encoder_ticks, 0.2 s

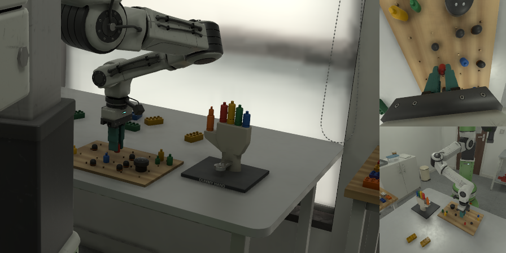R joints 36 81 -116 104 74 -67 3, 829 72 45, 1 0 -100, -94 34 -1, 17. Torso joints 419. Base. Camera -857 -366 651, 95 12 -29, 15 -99 6
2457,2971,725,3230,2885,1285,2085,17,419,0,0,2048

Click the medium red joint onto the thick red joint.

2502,3018,739,3270,2922,1278,2049,0,418,0,0,2048
